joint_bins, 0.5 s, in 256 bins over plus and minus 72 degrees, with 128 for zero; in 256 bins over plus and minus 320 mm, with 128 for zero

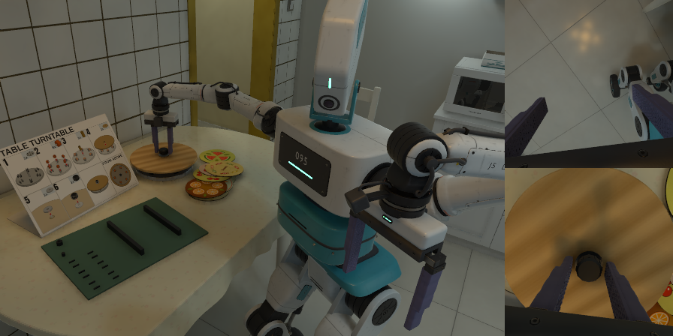R joints 34 91 -43 40 97 -85 -101, 242 -794 86, 0 0 -100, -77 64 0, 49. L joints 24 126 2 118 133 -98 24, 270 385 342, 0 0 -100, 0 -100 0, 128. Torso joints 307. Base. Camera 717 690 820, -47 -75 -47, -86 51 5

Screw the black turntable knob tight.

127 128 129 129 128 128 42 97 128 128 128 128 128 128 128 255 128 128 128 128
